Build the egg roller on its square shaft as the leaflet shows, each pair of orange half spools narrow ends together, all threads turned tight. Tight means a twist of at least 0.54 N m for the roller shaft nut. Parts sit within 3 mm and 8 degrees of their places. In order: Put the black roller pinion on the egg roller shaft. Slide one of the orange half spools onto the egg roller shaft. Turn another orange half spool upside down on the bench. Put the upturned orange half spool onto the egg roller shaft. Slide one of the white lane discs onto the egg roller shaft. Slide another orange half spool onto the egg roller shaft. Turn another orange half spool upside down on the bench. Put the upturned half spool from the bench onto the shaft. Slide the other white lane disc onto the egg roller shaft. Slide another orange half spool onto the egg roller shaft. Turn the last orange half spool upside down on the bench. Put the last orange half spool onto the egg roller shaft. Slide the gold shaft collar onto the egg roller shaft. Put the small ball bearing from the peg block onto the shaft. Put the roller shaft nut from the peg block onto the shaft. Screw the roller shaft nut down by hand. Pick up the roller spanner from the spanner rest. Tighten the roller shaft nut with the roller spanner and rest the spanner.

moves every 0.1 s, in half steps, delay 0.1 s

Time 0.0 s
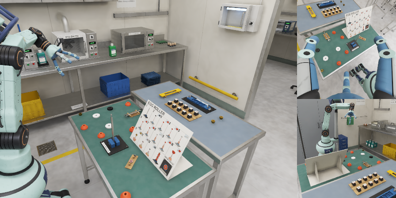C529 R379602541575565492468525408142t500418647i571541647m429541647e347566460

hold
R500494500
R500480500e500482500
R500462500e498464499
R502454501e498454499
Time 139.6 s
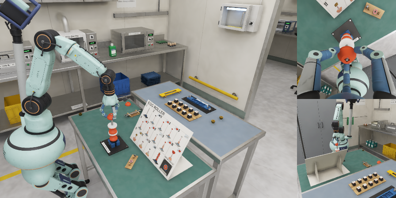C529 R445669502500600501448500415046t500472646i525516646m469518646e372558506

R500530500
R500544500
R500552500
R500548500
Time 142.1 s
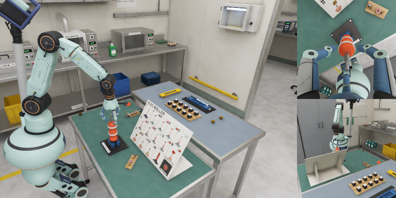C529 R445671502500600501448501415061t500461647i533519646m466519646e373558506

R500414529499484488500
R502458558497468479500
R505508584497456468500
R504532597500450462500
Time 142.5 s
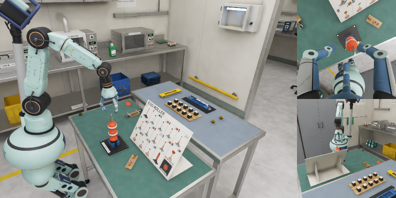C529 R446662513516599500468506406061t500461647i533519646m466519646e362554508

R505536599499448460500
R504536601500448458500
R503536603502450457500
R504540605504450458500
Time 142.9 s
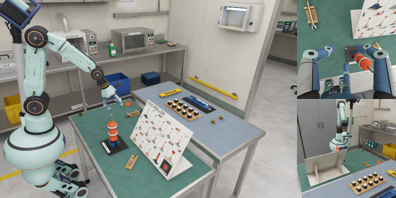C529 R448669535543590511507508401061t500461647i533519646m467519646e359554510

R506542611502448461500
R507540613500452467500
R504542621497454472500
R505542619495456482500
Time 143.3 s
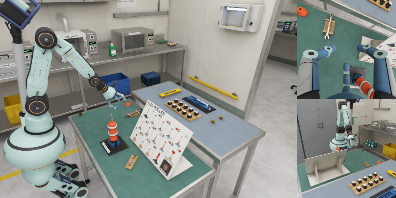C529 R450677559556578528543501410061t500461647i533519646m467519646e369558517

R507540618491456491500
R510540617485458500500
R512542618480458504500
R512540616474460512500
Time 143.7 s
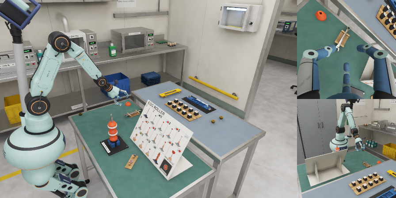C529 R452686584547580536569492428061t500461647i533519646m467519646e380566529

R512540618469462519500
R509538619465462523500
R508536616464462525500
R510534606467464524500
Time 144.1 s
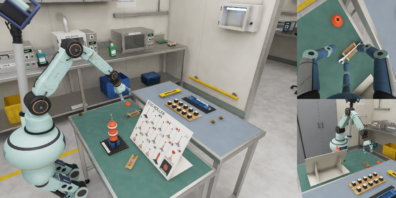C529 R454694608524594523588489453061t500461647i533519646m467519646e390581545

R511532595470470521500
R510528584476474520500
R509530575479478517500
R508538559483482512500
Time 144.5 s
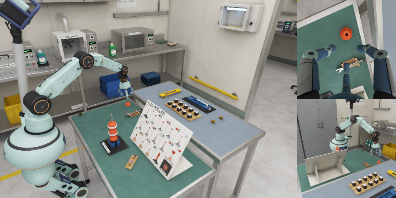C529 R455701626506600507596496474061t500461647i533519646m467519646e398606562

R506546545487486509500
R504546528493492506500
R502540514497498503500
R502520505500500500500
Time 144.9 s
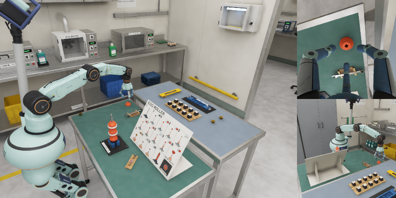C529 R455711633500600500598500481061t500461647i533519646m467519646e400628569

R502506501
hold
hold
hold
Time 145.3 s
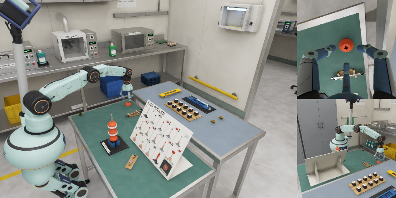C529 R456712633500600500598500481061t500461647i533519646m467519646e400628569

R499516502
R498534504
R498546504
R501546503
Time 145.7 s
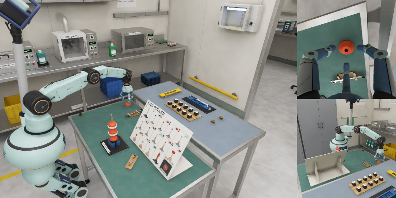C529 R455718633500600500598500481061t500461647i533519646m467519646e401632569

R499544502
R500534500
R500520500
hold
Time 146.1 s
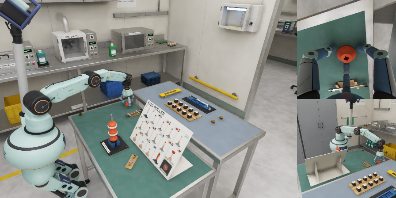C529 R455724633500600500598500481061t500461646i533519646m467519646e401637570

Rt500505500i496497500m504498500
hold
hold
Rt500505500i496498500m503498500
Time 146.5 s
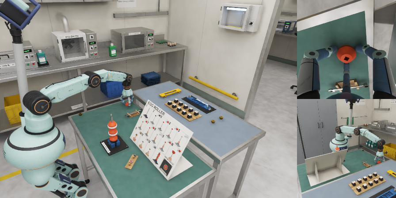C529 R455724633500600500598500481054t500464646i530517646m469518646e401638570

Ri496498500m503498500
Rt500505500i496498500
Rt500505500i500501500m499500500
Rt500502500
Rt500503499i495497498m504498499
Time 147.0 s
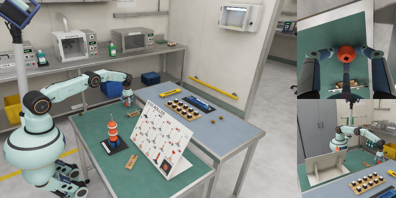C529 R455724634500600500598500481050t500468647i528516647m470517646e401638570

Rt500506498i491494497m509495498
Ri491494497m510495498
Ri492496498
Rm508496498
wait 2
R502498501
R502486501
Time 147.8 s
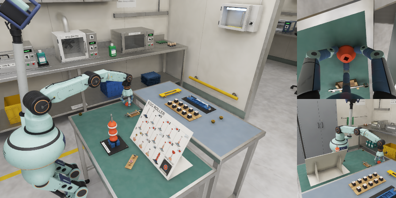C529 R455724633500600500598500481047t500468646i526515646m471516646e401638570

R500460500503500499500
R498444499506500496500
R501448498515500487500
R499464497524498480500
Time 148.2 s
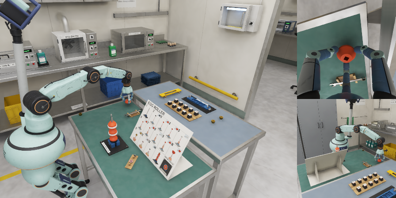C529 R456715634504600506598497481047t500468646i526515646m471516646e400623568

R495480496531498477500
R495494496531498475500
R497502497535500472500
R497504497536500470500
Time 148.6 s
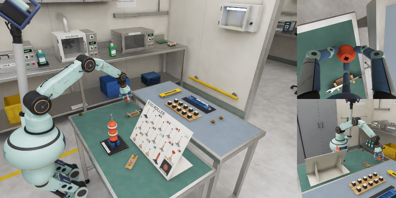C529 R455713634523593529596483479047t500468646i526515646m471516646e396603561

R495504496537500468500
R496504498538500469500
R496504498538500469500
R499504497537500468500
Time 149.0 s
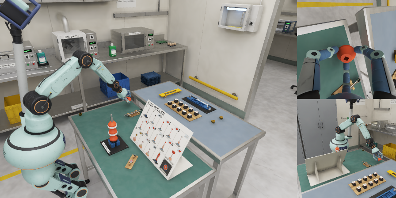C529 R455713634542574552591468472047t500468646i526515646m471516646e395598559

R498504499537500467500i492497498
R498506499540502466500
R498506499540502466500
R498508499538502465500
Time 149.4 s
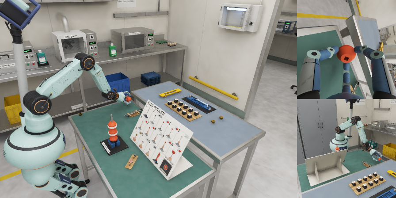C529 R455713633558545568581456461047t500468646i526516646m471516646e397606562

R498516499531502470500
R497526501523502478500
R499530502515500487500
R499528502507500494500
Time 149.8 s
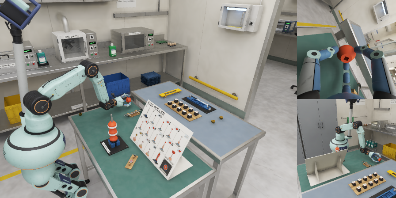C529 R455717633564522574573451452047t500468646i526516647m471516646e400620566

R502518501
R500506500501500498500
hold
hold
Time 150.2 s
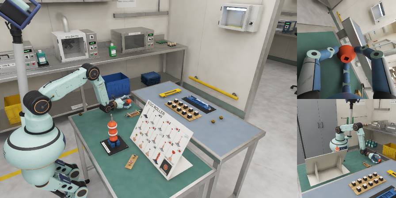C529 R455719633564521574572451451047t500468646i526516647m471516646e401623567

R500502500t500504499i494498498m506496498
Rt500501500i498499500m502499500
R499500502t500499500i501500500m499501500
R499498502t500497500i503502500m498502500
R500496500t500495500i505503500m496503500
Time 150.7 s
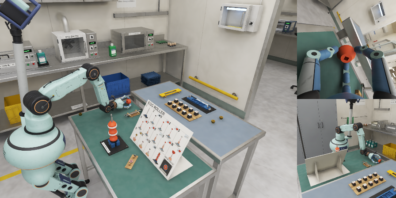C529 R455720634564521574572451451050t500467647i527516647m470517646e401623567

R500496500t500490500i510506500m492505500
R500496500t500492500m494504500
R500494500i506503500
R500482500
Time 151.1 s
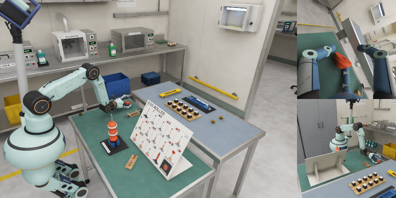C529 R455719634564521574572451451068t500458646i536521647m463521646e400622567

R500466500498500504500t500504500i497498500m503498500
R497456497494502522500t500504500i495497499m505497500
R495454491488504541500i497498500m503498500
R492468490483508552500t500503499i496497499m504498499
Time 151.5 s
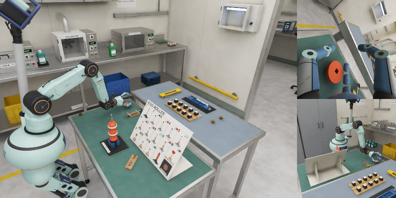C529 R455712633562530573577458452062t500461647i533520646m466519646e398608563

R490486489478512556500t500501500i501500500m500500501
R490494489478514558500i501500500m500501500
R492494488476518557500
R492494488473520554500t500499500
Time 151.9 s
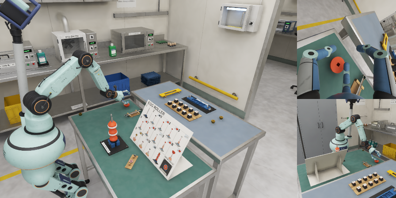C529 R452709630550562561584484448060t500462646i533519646m467519647e393594557

R489496490472522551500
R491498491471524548500
R493496490469526547500
R494498489466528544500
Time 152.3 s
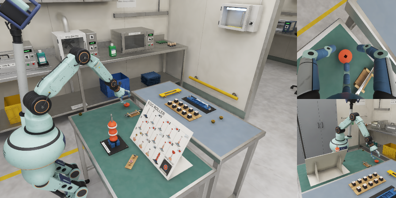C529 R450709628530588538576502435061t500461646i533519646m467520646e392592556

R492498490466530540500
R492500490466530535500
R493502492468528531500
R494502493474520523500
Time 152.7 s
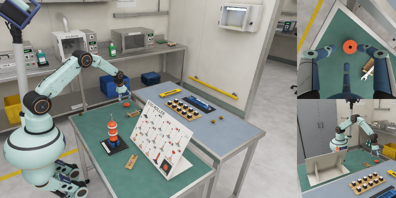C529 R447709625509599511559504419061t500461646i533519646m467520646e395602561

R495500496483512514500
R497500497
hold
hold
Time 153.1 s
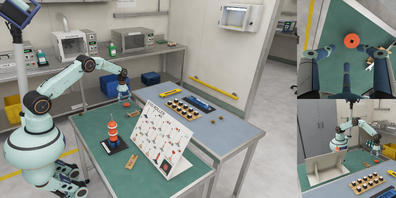C529 R447709623500600500552500415061t500461646i533519646m467520646e396607563

hold
R504506502500488500500
R509512504500472500500
R516522508500452500500
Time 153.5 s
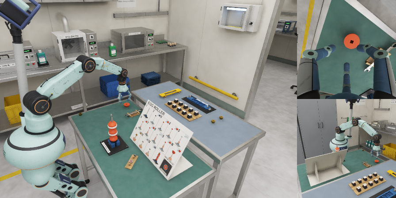C529 R447710624500600500560500420061t500461646i533519646m467520646e397609564

R523530508500434500500
R523534508500432500500
R519534507500440500500
R512534503500462500500
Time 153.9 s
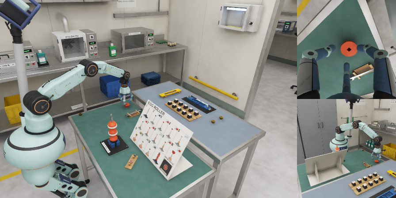C529 R452717625499600500590501457061t500461646i533519646m467520646e400618566

R505532503500484500500t500504500i496498500m503497500
R502520501501494498500
R500508500t500504500i496498500m504497500
Rt500504500i496498500m504498500
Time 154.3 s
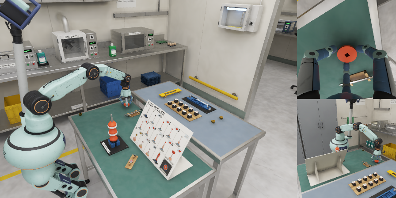C529 R453721626500600500593500464054t500465646i530517646m470517646e401621566

Rt500504500i496498500m504498500
Rt500504500i496498500m504498500
Rt500501500i499500500m501500500
Rt500503499i495497498m505497498
Rt500506498i491495497m509495497
hold
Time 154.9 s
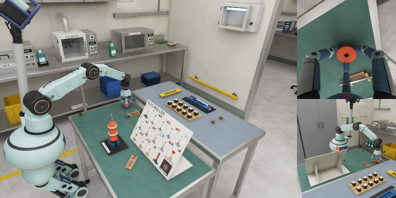C529 R452721626500600500593500464048t500468646i528516646m472516646e401621566

Ri492496498m508496498
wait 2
R500488500
R501472498
R499446488499504502500
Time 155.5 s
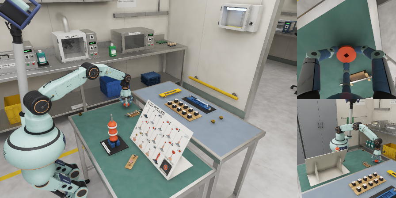C529 R453719626500600500593500464047t500468646i527516646m472516646e400619566

R498426471499512502500
R495426438500524500500
R494434409499534502500
R494442394499538502500
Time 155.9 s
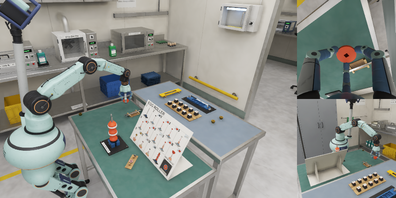C529 R452705616500600500588500453047t500468646i527516646m472516646e398601557

R493446391499542502500
R493448391498544504500
R493448391498544504500
R493448391499544502500
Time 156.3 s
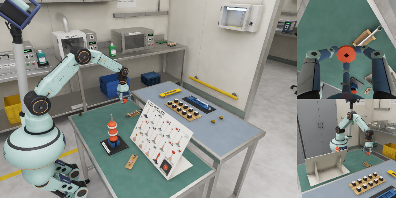C529 R451693593499600501569501428047t500468646i527516646m472516646e394582543

R491448390497546501500
R492450393497546503500
R495450392497548503500
R494448389497550501500
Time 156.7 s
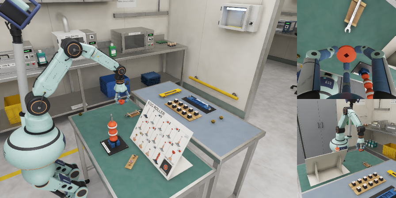C529 R449682570498600501541501409047t500468646i527516646m472516646e387570529

R493448391497550501500
R493446391497552501500
R493446391497554501500
R494448389497556501500
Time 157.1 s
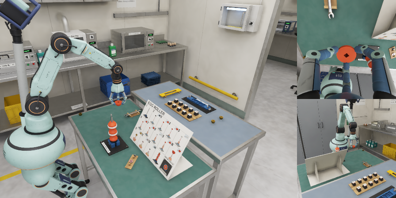C529 R447671546499600501504501400047t500468646i527516646m472516646e378561517

R494448389498556499500
R494448389498556499500
R493452391496554498500
R493468391496544500500
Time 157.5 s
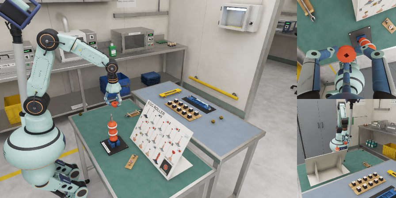C529 R446659523500600501463501407047t500468646i527516646m472516646e368556509

R495486396497532501500
R496498419497518501500
R499504449
R500504476
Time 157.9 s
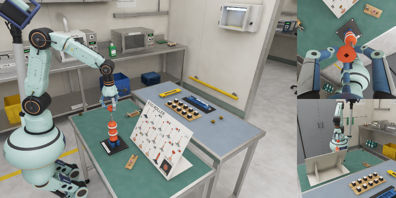C529 R444657504500600500445500416047t500468646i527516646m472516646e366555507

hold
hold
hold
R500502500
R500506500500502500500
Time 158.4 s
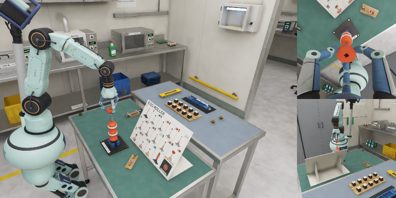C529 R444657502500600499445499416047t500468646i527516646m472516646e366555506

R498508499
R499508497
R499508497
R500510500
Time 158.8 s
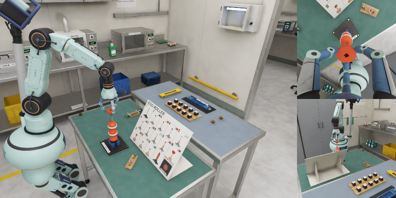C529 R444659501500600499445499417047t500468646i527516646m472516646e367556506

R500512500
R500512500
R500510500
R500510500
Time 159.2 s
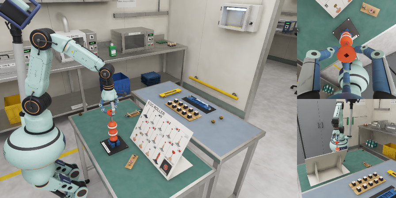C529 R444661501500600499445499417047t500468646i527516646m472516646e368556506

R500510500
R500510500
R500510500
R500510500
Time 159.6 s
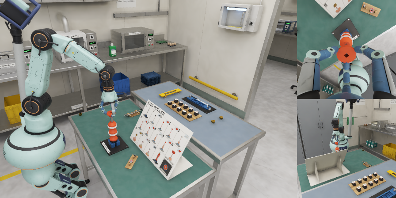C529 R444663501500600499445499417047t500468646i527516646m472516646e369556506

R500512500
R500512500
R500508500
hold
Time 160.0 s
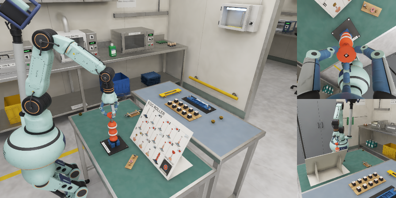C529 R444666501500600499445499417047t500468646i527516646m472516646e370557506

hold
hold
R500514500
R500528500
R502536501
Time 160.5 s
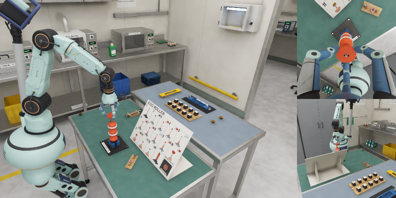C529 R444668501500600499445499417047t500468646i527516646m472516646e372557506

R500532500
R500520500501500498500
hold
hold
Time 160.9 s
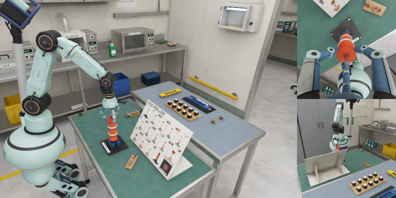C529 R444673501500600500445500417047t500468646i527516646m472516646e374558506

hold
Rt500504499i494497498m506496498
Rt500501500i498499500m502499500
Rt500499500i501501500m499501500
Rt500497500i503502500m497502500
Rt500495500i504502500m496503500
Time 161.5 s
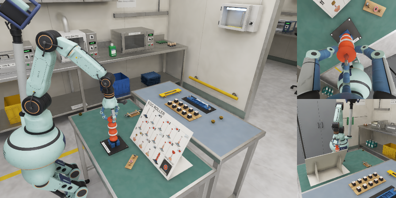C529 R444673501500600500445500417051t500467646i529517647m471517647e374558506

Rt500495500i505503500m496503500
Rm497502500
hold
hold
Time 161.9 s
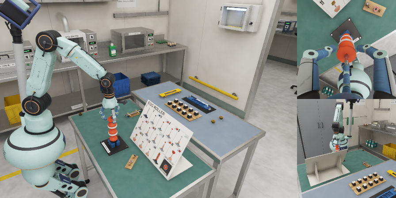C529 R444673501500600500445500417061t500462646i533519647m467519647e374558506

R500498500
R500496500
R500486500
R499472502
R497446501
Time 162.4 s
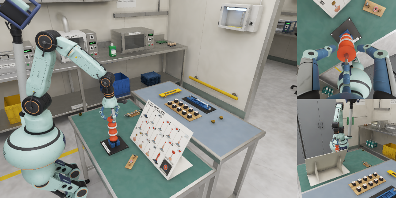C529 R444671501500600500445500417061t500462646i534520647m467519647e372557506

R492430507500498500500t500506500i495497500m505497500
R465458537500488500500t500512500i490494500m510494500
R439498569499478497500t500511500i490494500m510494500
R424528584500474496500t500503499i496497499m504497499
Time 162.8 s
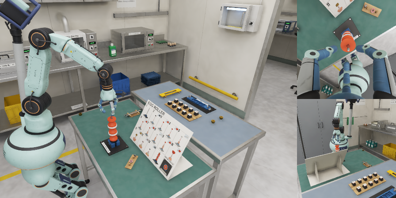C529 R439661507501600500450500414046t500470647i528516647m473516647e361554507

R421538585500470496500t500502500i497498500m503498500
R422542583502468496500t500503499i496498499m503498499
R422542583503466499500t500502500i498499500m502499500
R423542586503462499500t500502500i496498499m504498499
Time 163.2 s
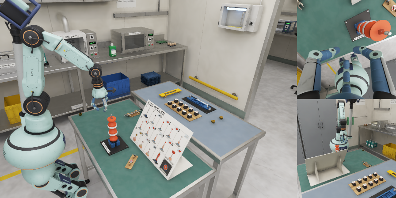C529 R422669525505600499471501404036t500474646i523513646m477513646e352552507

R423542586504460500500t500498501i501501501m499501501
R421544585504458500500t500502499i496498499m503498499
R422544583504456502500t500500501i501501501m499501501
R423542586503454503500
